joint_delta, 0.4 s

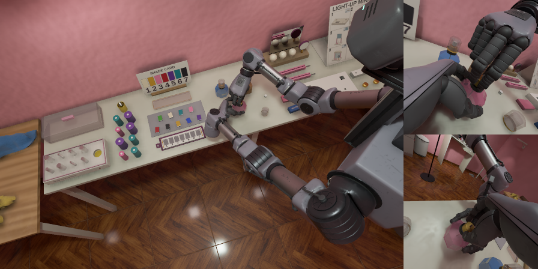R joints 40 -5 64 40 -105 -86, 568 -100 85, -1 10 -99, -17 98 10, 22, tips 15 28 124, 22 65 125, 5 65 125, -11 40 66, -27 38 59. L joints 40 -13 37 61 -64 -20, 570 -99 37, -41 -78 -47, -89 46 0, 61, tips 15 -8 124, 24 -85 126, 5 -84 125, -12 -43 55, -28 -40 51. Torso joints 443. Base. Camera 164 462 1148, 36 -26 -90, -72 -69 -9

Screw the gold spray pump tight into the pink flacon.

R486500525499508526481t502519494i499491498m500492497r500500498l500500498 L498500503498499502485t502477497i501510499m499512498r500500500l500500500 B500500500
